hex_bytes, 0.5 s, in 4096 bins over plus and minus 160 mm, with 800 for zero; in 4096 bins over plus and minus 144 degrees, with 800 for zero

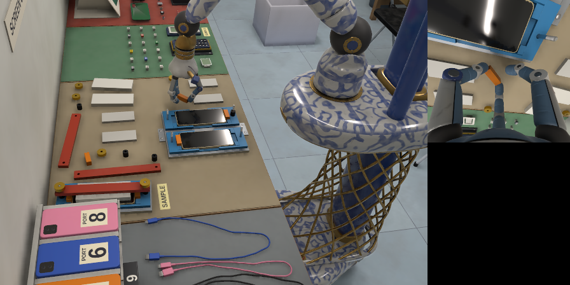R -49 846 1180, -5 100 -5, -100 -4 8, 38, tips 0 -30 146, 19 11 144, -25 16 146. Base. Camera 892, 4 66 75, 100 -7 0

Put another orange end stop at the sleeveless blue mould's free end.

BD538C7887F17F795BD5B800800800800800800800800800800800800
